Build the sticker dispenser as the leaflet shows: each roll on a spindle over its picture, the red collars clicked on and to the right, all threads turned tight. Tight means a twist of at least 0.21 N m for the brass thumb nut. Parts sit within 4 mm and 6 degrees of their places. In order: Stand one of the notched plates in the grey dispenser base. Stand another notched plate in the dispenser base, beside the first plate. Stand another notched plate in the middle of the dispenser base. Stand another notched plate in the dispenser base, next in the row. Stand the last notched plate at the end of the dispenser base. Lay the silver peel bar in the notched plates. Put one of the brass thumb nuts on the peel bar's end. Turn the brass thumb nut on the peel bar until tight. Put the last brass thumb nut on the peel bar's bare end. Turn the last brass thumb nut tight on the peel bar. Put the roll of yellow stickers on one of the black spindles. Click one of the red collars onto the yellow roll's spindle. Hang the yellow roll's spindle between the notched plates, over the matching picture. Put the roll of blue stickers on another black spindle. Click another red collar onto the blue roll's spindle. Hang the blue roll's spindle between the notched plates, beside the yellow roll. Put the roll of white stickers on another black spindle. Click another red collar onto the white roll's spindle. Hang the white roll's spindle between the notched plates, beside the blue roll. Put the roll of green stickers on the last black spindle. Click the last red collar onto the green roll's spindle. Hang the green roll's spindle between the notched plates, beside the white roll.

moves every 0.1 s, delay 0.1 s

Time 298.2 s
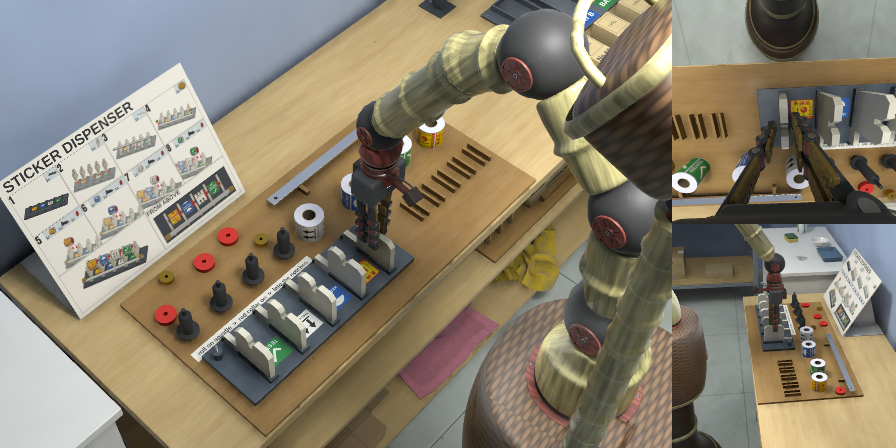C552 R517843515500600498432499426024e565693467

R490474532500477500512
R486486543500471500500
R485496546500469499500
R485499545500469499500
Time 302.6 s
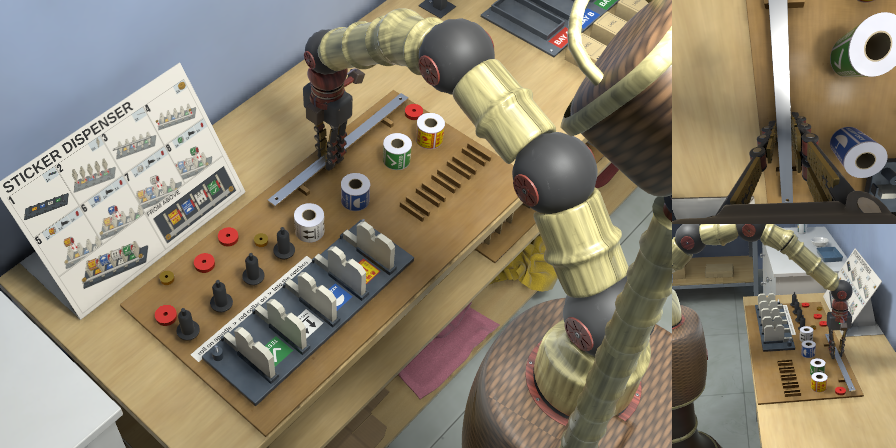C552 R495863579500600499574499432021e544732509

R500491499
R500482499
R501467499
R501456497
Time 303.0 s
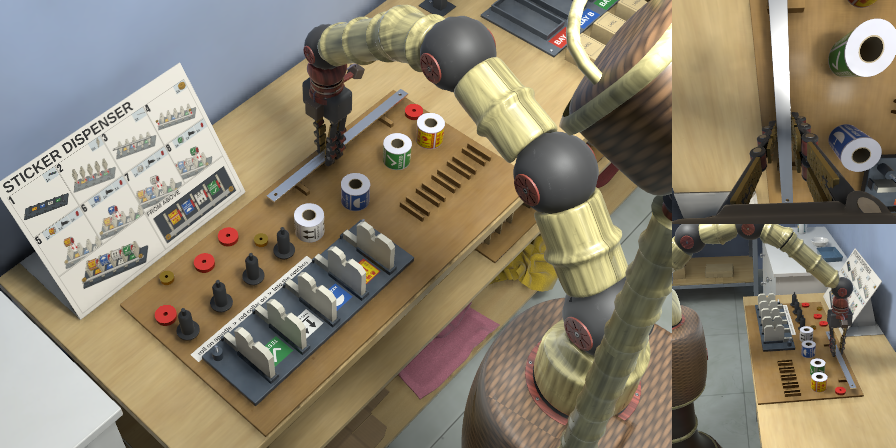C552 R495858580500600499574499432021e545730508

R501447494500503499500
R500446490500509499500
R498457483500519500500
R497472475500528500500
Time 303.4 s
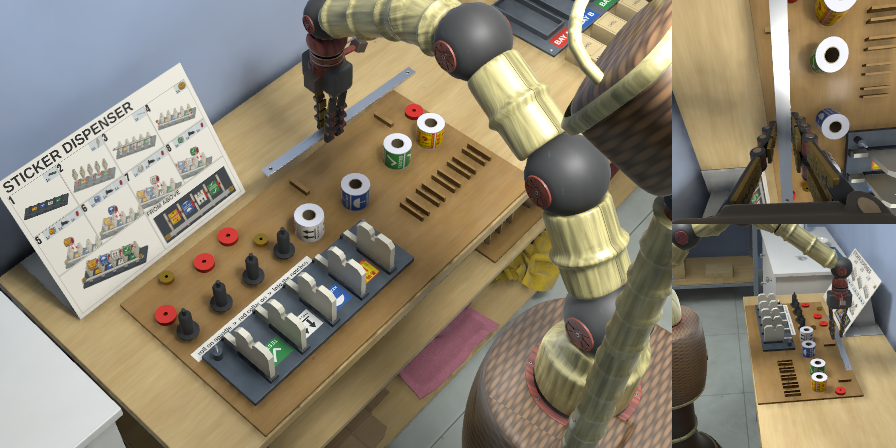C552 R495838577500600500567500426021e548719502

R497486471500533499500
R497492470499533500500
R497497470499533500500
R497497471500533500500
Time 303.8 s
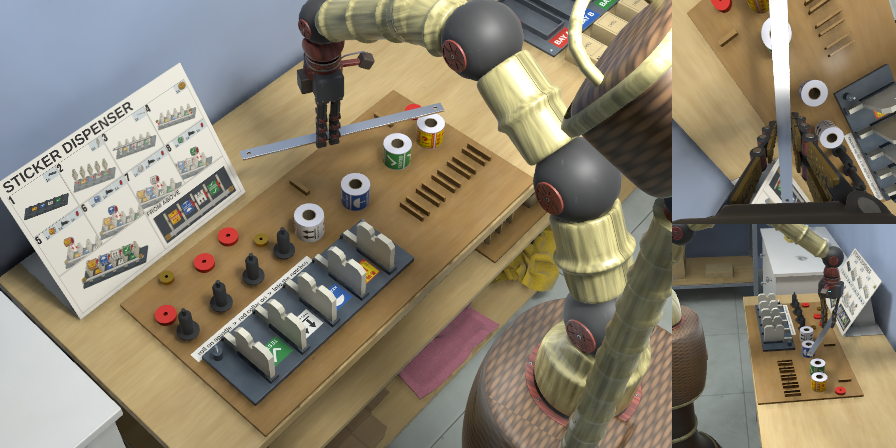C552 R493833565500600500525500403021e550711494

R498498471500533500500
R498497471499533500500
R497498471499533500500
R497498471499533500500
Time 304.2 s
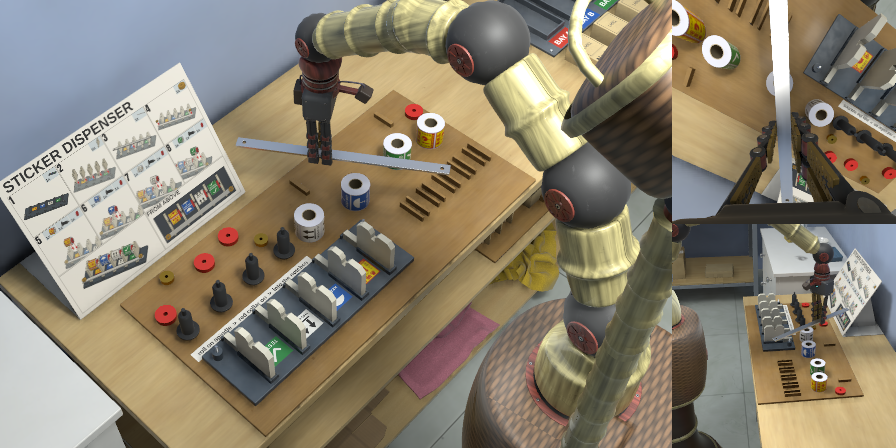C552 R492833553500600500476500403021e550707487

R498498471500533500500
R497497472500533500500
R498498471499533500500
R498499471499533500500
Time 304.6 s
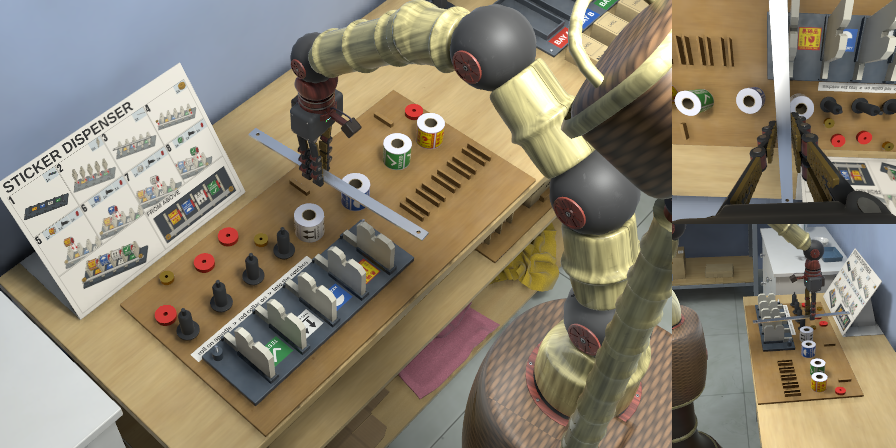C552 R490833541501600500433500426021e551703480

R498498472499533500500
R498498472499533500500
R498498472499533500500
R498499471499533500500
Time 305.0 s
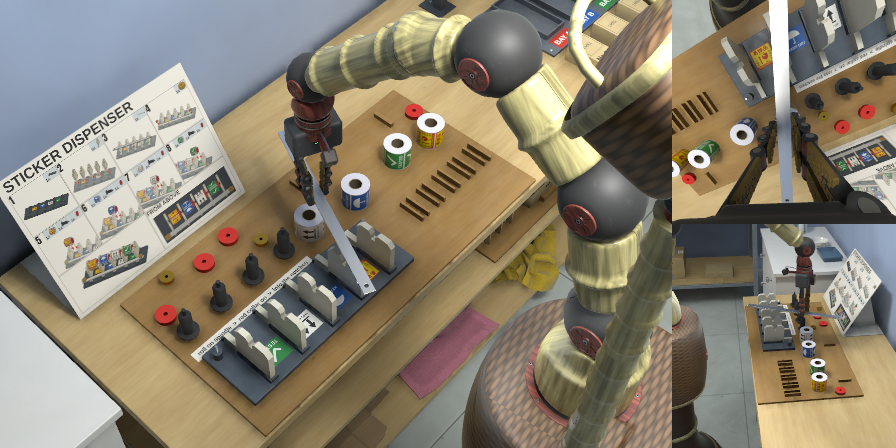C552 R489833529501600500406501466021e552700474

R498498471499533500500
R498498471500533500500
R497498472500533500500
R498500472499533500500
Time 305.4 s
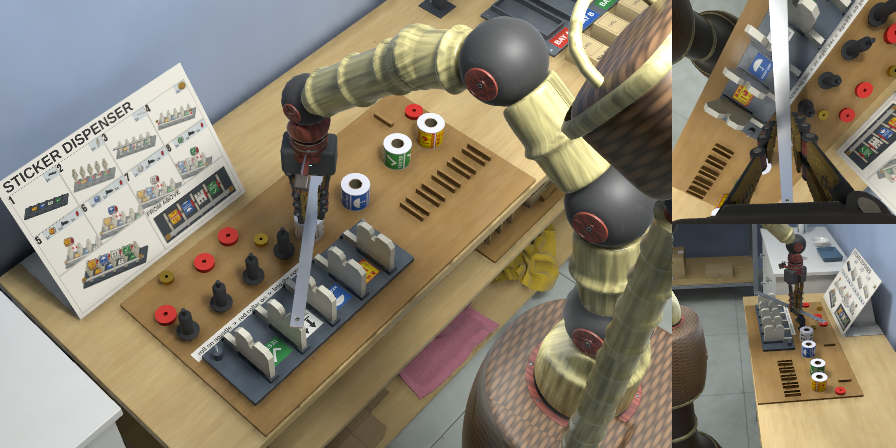C552 R488833517501600500401501515021e552697468

R498505473499533501500
R499512474499531501500
R499520479499525500500
R499525486499518500500
